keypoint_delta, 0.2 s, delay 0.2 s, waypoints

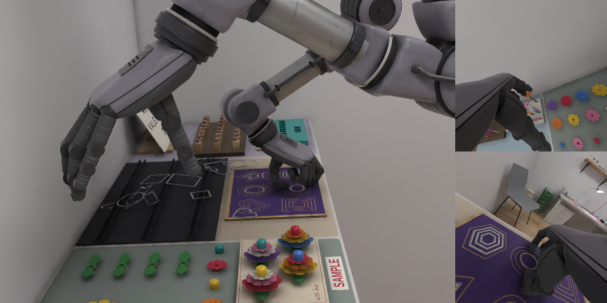R 114 500 1303, 3 100 8, 99 -2 -10, 18, tips 15 24 108, 23 70 110, 5 43 71, -11 40 63, -27 38 57. L -109 217 641, 0 100 0, 97 0 22, 96, tips 15 12 123, 26 -105 124, 5 -106 125, -16 -106 122, -40 -102 103. Base. Camera 500, -2 30 95, 100 7 0

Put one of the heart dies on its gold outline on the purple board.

R500496501496501499505501498t500500500i500498500m500500503r500500503l500499502 L500499500 B500500500
